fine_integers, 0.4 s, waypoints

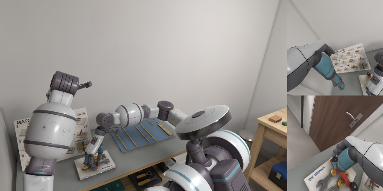R 625 266 75, 0 -1 -100, -21 98 -1, 19, tips 22 39 153, 34 78 154, 9 79 154. L 659 397 450, 24 -8 -97, -97 -4 -24, 119, tips 22 14 152, 30 -130 154, 6 -130 154. Base. Camera -163 690 884, 64 -65 -40, -70 -71 3
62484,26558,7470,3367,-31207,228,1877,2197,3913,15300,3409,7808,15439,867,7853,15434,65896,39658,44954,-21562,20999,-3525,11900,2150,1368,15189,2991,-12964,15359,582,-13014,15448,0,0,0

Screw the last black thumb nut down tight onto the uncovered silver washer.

62404,26723,7640,-5749,-30907,-35,377,2341,5476,14887,3242,6997,15239,812,7055,15157,65922,39702,44923,-21565,20998,-3517,11900,2150,1368,15189,2991,-12964,15358,582,-13014,15448,-11,-8,1
